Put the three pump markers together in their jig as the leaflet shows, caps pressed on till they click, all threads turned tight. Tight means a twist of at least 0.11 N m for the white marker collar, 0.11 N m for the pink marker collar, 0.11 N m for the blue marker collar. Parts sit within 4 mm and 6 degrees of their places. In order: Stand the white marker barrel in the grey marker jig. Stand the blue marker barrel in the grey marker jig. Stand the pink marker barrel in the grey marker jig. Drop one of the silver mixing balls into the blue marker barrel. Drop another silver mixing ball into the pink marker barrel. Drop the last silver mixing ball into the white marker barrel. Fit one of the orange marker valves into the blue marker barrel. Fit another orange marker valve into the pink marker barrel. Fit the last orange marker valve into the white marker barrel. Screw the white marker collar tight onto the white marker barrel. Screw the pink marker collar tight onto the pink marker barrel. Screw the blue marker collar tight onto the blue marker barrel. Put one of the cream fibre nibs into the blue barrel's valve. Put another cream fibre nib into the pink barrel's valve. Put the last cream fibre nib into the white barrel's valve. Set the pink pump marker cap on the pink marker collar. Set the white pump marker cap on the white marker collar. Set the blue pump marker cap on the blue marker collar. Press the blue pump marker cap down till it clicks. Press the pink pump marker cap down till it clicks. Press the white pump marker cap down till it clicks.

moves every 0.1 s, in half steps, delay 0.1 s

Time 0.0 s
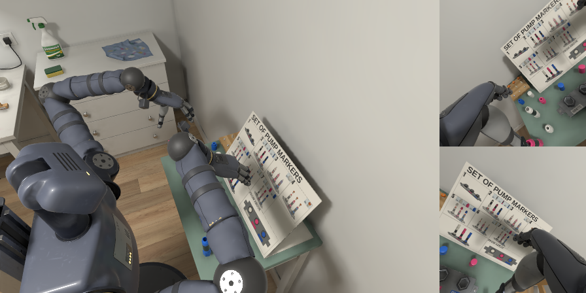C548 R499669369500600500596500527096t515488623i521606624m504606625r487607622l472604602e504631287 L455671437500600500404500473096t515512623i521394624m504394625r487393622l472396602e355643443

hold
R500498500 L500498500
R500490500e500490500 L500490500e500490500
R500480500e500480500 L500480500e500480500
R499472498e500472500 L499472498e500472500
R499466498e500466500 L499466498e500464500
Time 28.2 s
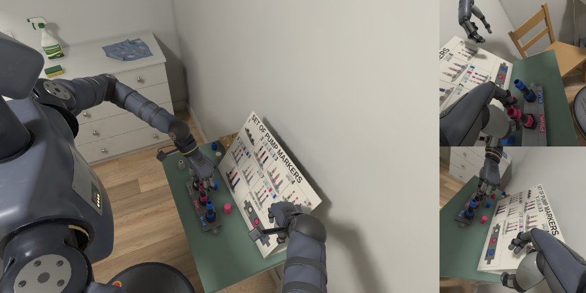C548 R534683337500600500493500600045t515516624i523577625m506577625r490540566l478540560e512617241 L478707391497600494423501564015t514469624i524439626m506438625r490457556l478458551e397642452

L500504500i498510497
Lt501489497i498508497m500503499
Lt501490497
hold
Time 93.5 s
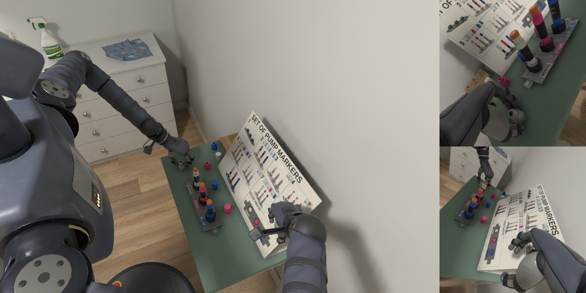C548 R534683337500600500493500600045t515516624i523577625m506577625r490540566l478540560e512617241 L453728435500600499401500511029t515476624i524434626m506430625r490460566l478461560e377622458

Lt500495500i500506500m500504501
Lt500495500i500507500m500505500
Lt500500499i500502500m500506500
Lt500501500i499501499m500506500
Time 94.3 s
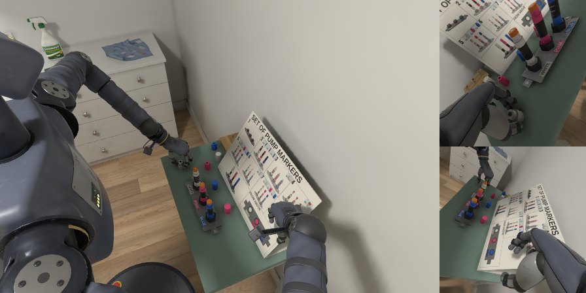C548 R534683337500600500493500600045t515516624i523577625m506577625r490540566l478540560e512617241 L453729436500600500401500511020t515474625i524440626m507438626r490460566l478461559e377623458

L503462497500496500500t501488497i499508498m499504498r500500497l501499497
L507442489501486502500t502488497m499505498r500500497l501499497
L513428478501474502500i498508497
L521422469500462500500t502487497i498509497r500500497l500500498
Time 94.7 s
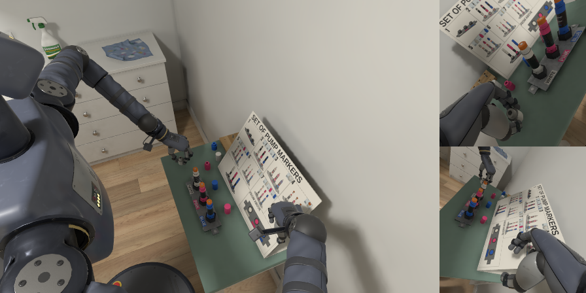C548 R534683337500600500493500600045t515516624i523577625m506577625r490540566l478540560e512617241 L455719434500600500400500504018t514472624i525441626m506437625r490460561l479460555e376618459

L527422461500454500500t502486496m500506497r500500497l500500498
L532426454500450500500t502485496i498509497m500507497l500500498
L536432450500448500500r500499498l500499498
L540442445500446500500e579538503
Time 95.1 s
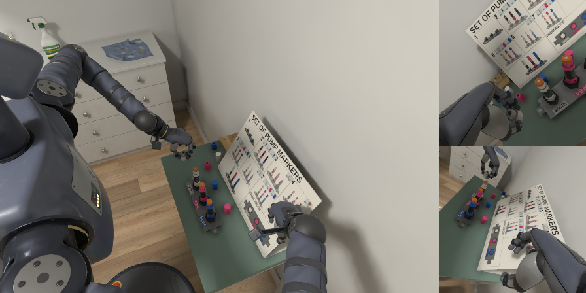C548 R534683337500600500493500600045t515516624i523577625m506577625r490540566l478540560e512617241 L461702425500600500405500469017t514472624i524441626m506438625r490460558l479460553e376617459

L541452441501446502500r499499499
L540470442501454502500
L537490447501466502500t503485496i498510497m500506498r500499499l500499499
L524506464501482502500
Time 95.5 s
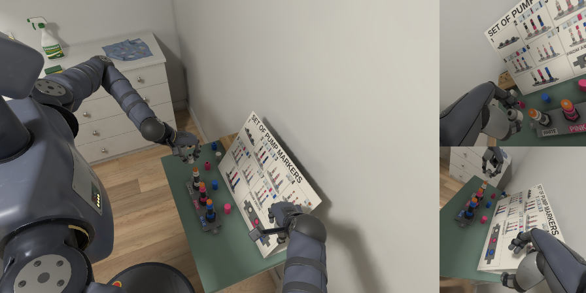C548 R534683337500600500493500600045t515516624i523577625m506577625r490540566l478540560e512617241 L469694412500600499423500437017t514472624i524441626m506438625r490459557l479459552e395627458

L513516481
L505514493r499499499
hold
hold
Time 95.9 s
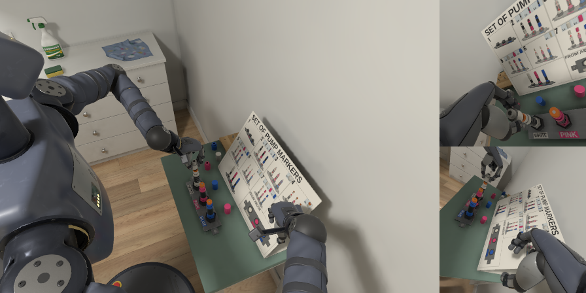C548 R534683337500600500493500600045t515516624i523577625m506577625r490540566l478540560e512617241 L472696408500600500426500433017t515472624i525442626m506438625r490458556l478458551e405634455

L500500500
L500500500499500498500
L500504500496500493500
L500506500495500488500
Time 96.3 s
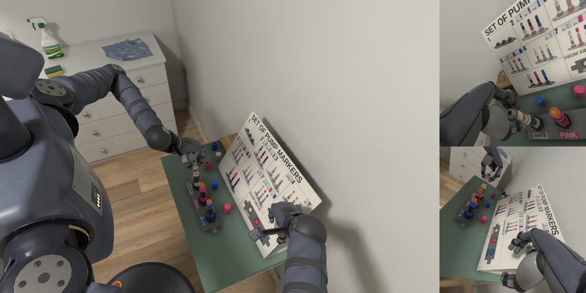C548 R534683337500600500493500600045t515516624i523577625m506577625r490540566l478540560e512617241 L472696408501600499426500433017t515472624i525442626m506438625r490458556l478458551e404634455

L499508498
L499510498
L500512500
L502512499
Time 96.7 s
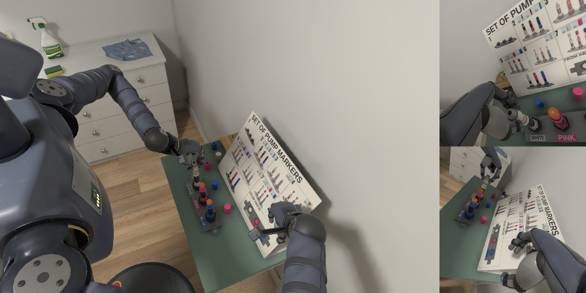C548 R534683337500600500493500600045t515516624i523577625m506577625r490540566l478540560e512617241 L472698408505600497426502433017t515472624i525442626m506438625r490458556l478458551e402634455

L500510500t502485496i497510496r500499500
L500508500
L500506500
L499506498
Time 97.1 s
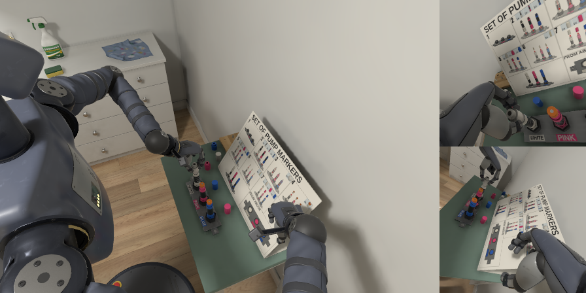C548 R534683337500600500493500600045t515516624i523577625m506577625r490540566l478540560e512617241 L472700408505600497426502433017t515472624i524442626m506438625r490457556l478458551e402635455

L500508500
L500508500
L498508501500500500500
L500504500
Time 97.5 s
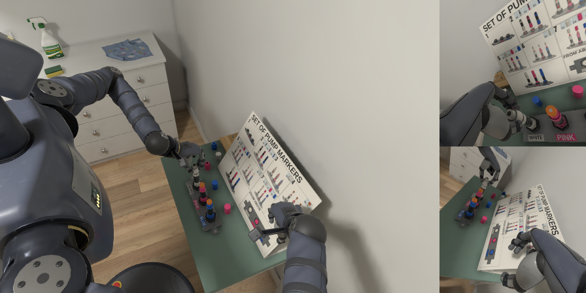C548 R534683337500600500493500600045t515516624i523577625m506577625r490540566l478540560e512617241 L472701408505600497426502433017t514472624i524442626m506438625r490457556l478458551e402636454

hold
hold
hold
hold
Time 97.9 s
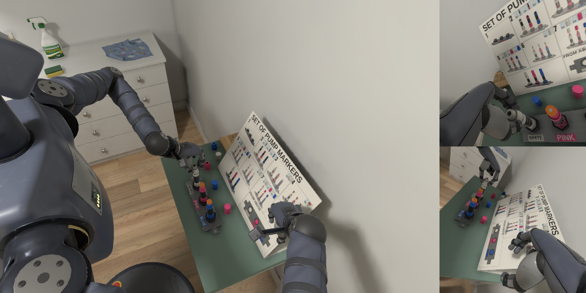C548 R534683337500600500493500600045t515516624i523577625m506577625r490540566l478540560e512617241 L472702408505600497426502433017t514472624i524442626m506438625r490457556l478458551e402636454

L500500500500518500500t503479494i498513495m500508497e489482509
L500500500500540500500t503478493i498514495
L498500501500570500500
L497500500499594498500
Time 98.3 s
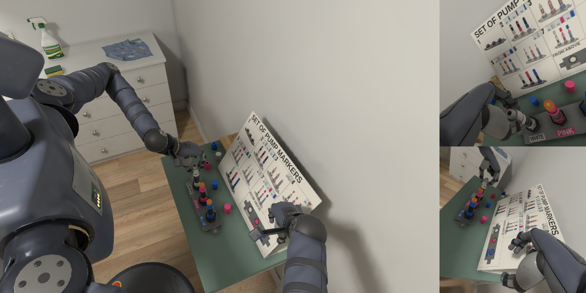C548 R534683337500600500493500600045t515516624i523577625m506577625r490540566l478540560e512617241 L472702408504600497413502450016t515472624i525442626m506438625r490457556l478458551e399633456

L497500500499594498500e456436519
L497500500500586500500
L500500500498576501500
L501500502497556500500
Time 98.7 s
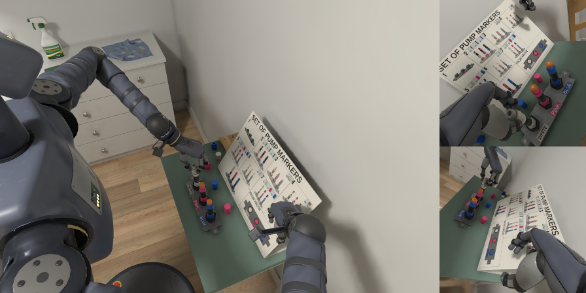C548 R534683337500600500493500600045t515516624i523577625m506577625r490540566l478540560e512617241 L472702407501600495401502516016t515472624i525442626m506438625r490457556l478458551e391620460

L501500502499540498500i496514494
L499500498500534500500
L499500498500534500500e538458504
L500500500500534500500
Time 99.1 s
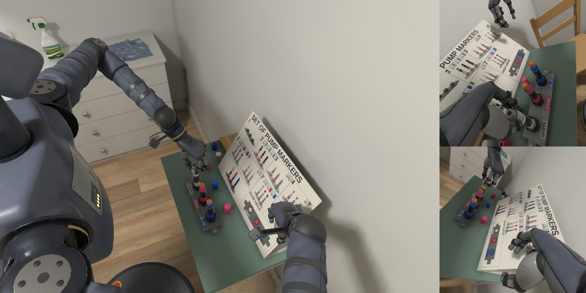C548 R534683337500600500493500600045t515516624i523577625m506577625r490540566l478540560e512617241 L471702407499600494411502546016t515472624i524442626m506438625r490457556l478458551e394614461

L500500503500534500500e541464499
L500500503500536500500e523486499
L500500500500538500500
L499500498500538500500e496532498
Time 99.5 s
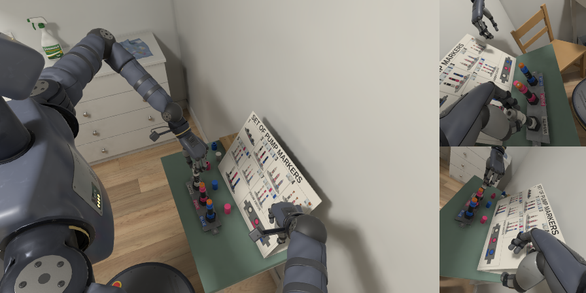C548 R534683337500600500493500600045t515516624i523577625m506577625r490540566l478540560e512617241 L472702408498600495426502567016t515472624i524442626m506438625r490457556l478458551e402606461

L499500498498540501500
L497500500498540501500e505532496
L499500498500546500500
L500500500500570500500
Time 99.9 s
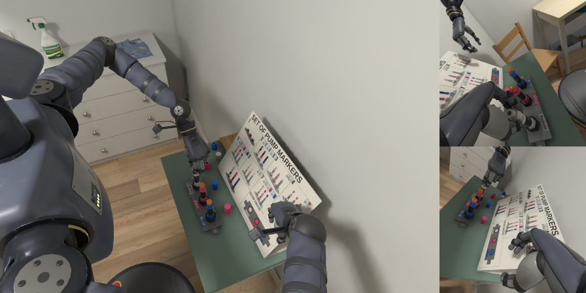C548 R534683337500600500493500600045t515516624i523577625m506577625r490540566l478540560e512617241 L471702408496600495449502586016t515472624i524442626m506438625r490457556l478458551e402613461

L500500500500596500500
L500500500500608500500e591512477
L500500500500610500500
L501500502500610500500
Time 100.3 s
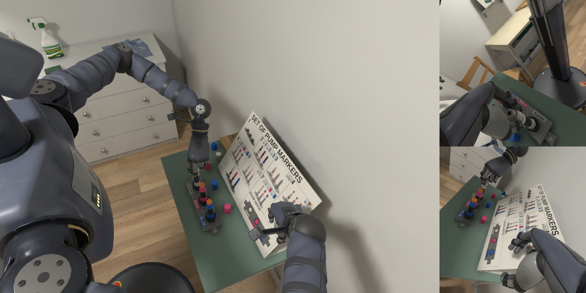C548 R534683337500600500493500600045t515516624i523577625m506577625r490540566l478540560e512617241 L471702408494600498518503598016t515472624i524442626m506438625r490457556l478458551e415617457

L500500500500610500500e590502460
L498500501503610500500
L500500503503610500500e579488456
L501500502503610500500
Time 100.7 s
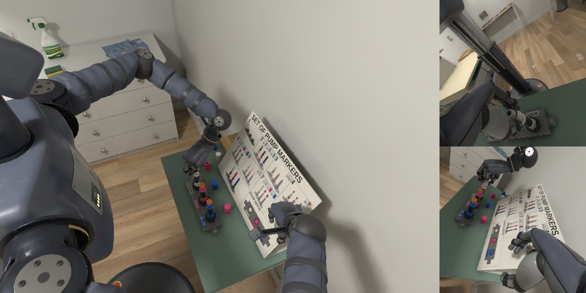C548 R534683337500600500493500600045t515516624i523577625m506577625r490540566l478540560e512617241 L471702408495600502585503553016t515472624i524442626m506438625r490457556l478458551e434618449

L501500502502606499500
L500500503502588499500e538484473
L500500503503564500500
L501500502503534500500
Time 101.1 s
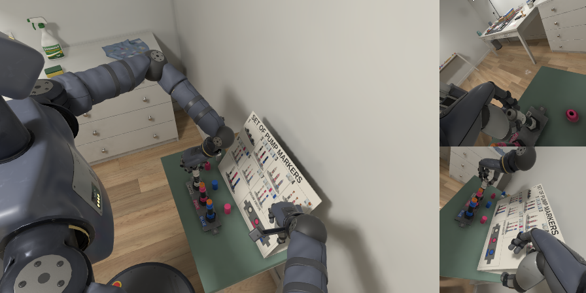C548 R534683337500600500493500600045t515516624i523577625m506577625r490540566l478540560e512617241 L472702409498600505599503485016t515472624i524442626m506438625r490457556l478458551e445615442

L500500500
L500500500500502500500
hold
hold
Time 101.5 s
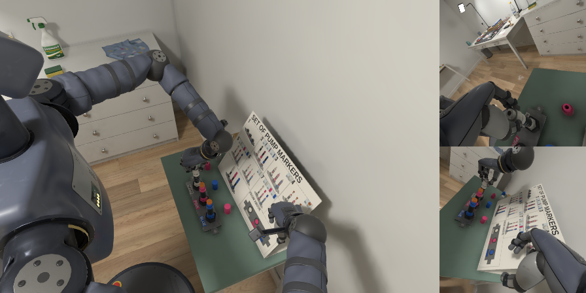C548 R534683337500600500493500600045t515516624i523577625m506577625r490540566l478540560e512617241 L472702409498600506597503475016t515472624i524442626m506438625r490457556l478458551e447614440

L498500501500498500500t502485496i497511496m500506498
L498500501500496500500t501495499i499503499m500502499
L500500500500488500500t500501500i500499500m500499500
L500500500499472498500t500502500i500498500m500497500
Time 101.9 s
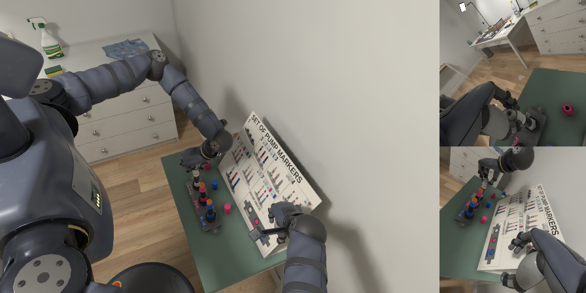C548 R534683337500600500493500600045t515516624i523577625m506577625r490540566l478540560e512617241 L472702409498600506597503477018t514473625i524441626m506438625r490457556l478458551e447615440

L497500500499438498500t500503500i500497500m500496500
L497500500496406498500t500504500i500495500m500496500e456510532
L500500500495392497500t501506500i500488500m500493500r500500503l500501501
L500500500497390497500t501503500r500502506l501502505
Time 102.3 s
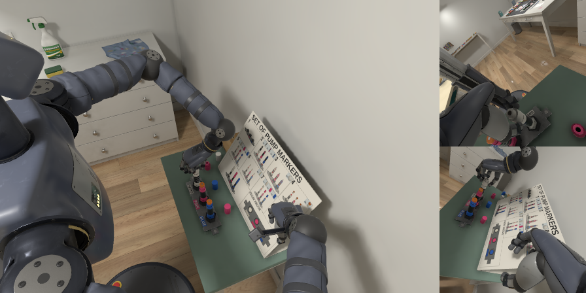C548 R534683337500600500493500600045t515516624i523577625m506577625r490540566l478540560e512617241 L471702408497600503595502530027t514477625i524437626m506433625r490457556l478458551e441617445

L499500498499390496500r501504505l500501504e421500544
L499500498499390496500t500499500r500502505l500501503
L500498500499388496500r500501504l501502503
L499498498499388496500r500499503l501501503e402492534
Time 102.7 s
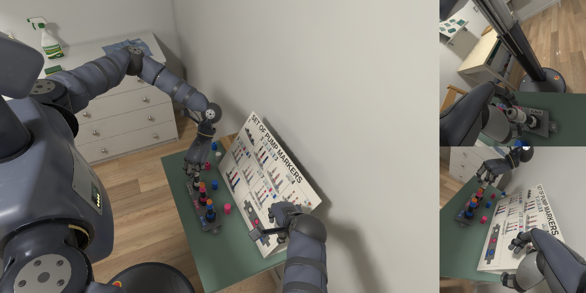C548 R534683337500600500493500600045t515516624i523577625m506577625r490540566l478540560e512617241 L472702408498600501541500591036t515479625i524428626m506428625r490460563l478460556e425617454

L500500500500390497500r500500502
L500500500500394497500l500500501
L500498497499416498500r500500501l500500501e444480511
L500498497499438498500l500500501
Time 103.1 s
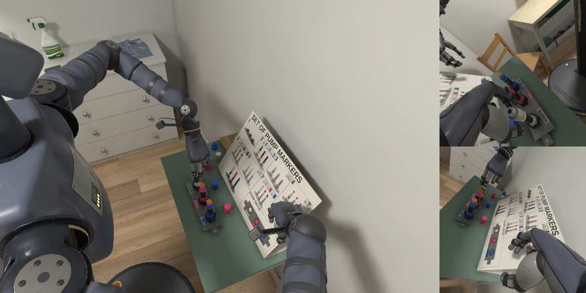C548 R534683337500600500493500600045t515516624i523577625m506577625r490540566l478540560e512617241 L472702408499600500463500593035t515478625i524428626m506428625r490460566l479461558e405615460

L502500499502448499500e487476503
L500500500502452499500
L500498497500452500500e480500501
L497500497498452501500e463526500
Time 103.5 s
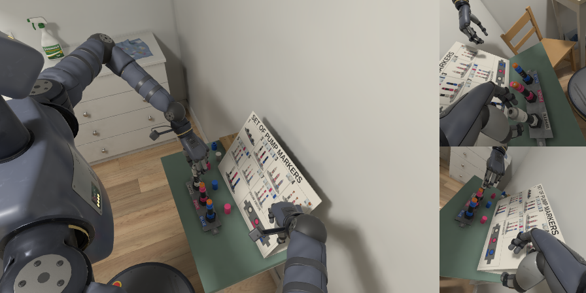C548 R534683337500600500493500600045t515516624i523577625m506577625r490540566l478540560e512617241 L472702408500600501430499572035t515478625i524428626m506428625r490460566l479461559e401610461

L499500498500450500500e455544497
L500500500500450500500e455548494
L500500503500448500500
L501500504502438499500
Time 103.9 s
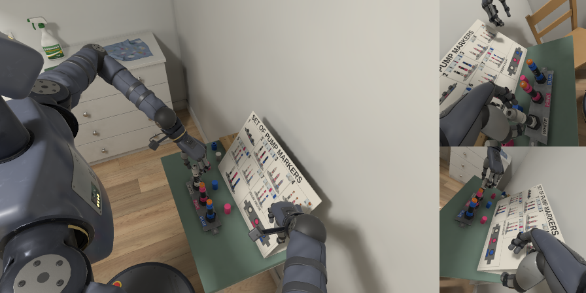C548 R534683337500600500493500600045t515516624i523577625m506577625r490540566l478540560e512617241 L472702408499600500409499541035t515478625i524428626m506428625r490460566l479461559e392618460

L503500500502428499500
L503500500502420499500
L501500502500408500500
L503498500500400500500e549566477
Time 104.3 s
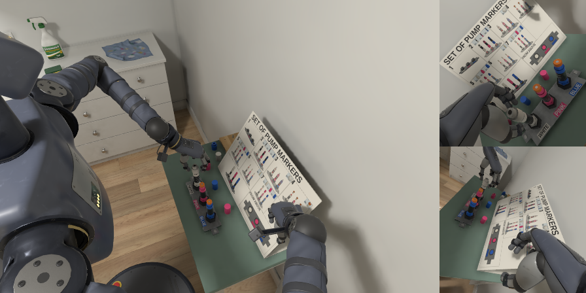C548 R534683337500600500493500600045t515516624i523577625m506577625r490540566l478540560e512617241 L472702408499600500401499486035t515478625i524428626m506428625r490460566l479461559e390627458

L502500499502412499500
L502500499503436500500
L499500498501466502500
hold
